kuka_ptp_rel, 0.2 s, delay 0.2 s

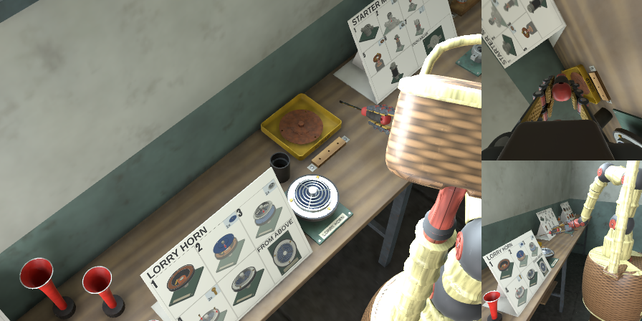R joints 30 -7 76 83 120 46 -39, 642 -146 157, 86 23 -45, -51 29 -81, 30. Torso joints 260. Base. Camera -312 505 1552, 56 -14 -82, -34 -94 -7

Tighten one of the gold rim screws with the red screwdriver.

PTP_REL {A1 -4.12, A2 -3.05, A3 -5.28, A4 4.09, A5 -12.01, A6 -8.29, A7 -2.39}
GRIP(0.3)
